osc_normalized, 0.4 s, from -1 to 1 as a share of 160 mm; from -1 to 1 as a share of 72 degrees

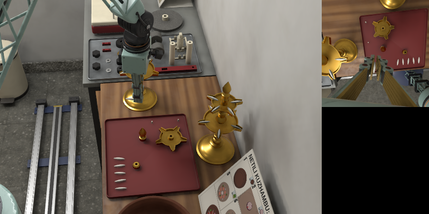R 483 -512 206, 0 0 -100, -97 24 0, 6. Camera -563 -461 1283, 67 -9 -74, -11 -99 2

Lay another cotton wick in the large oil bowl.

[0.425, -0.250, 0.233, -0.063, 0.021, -0.072, 0.92]
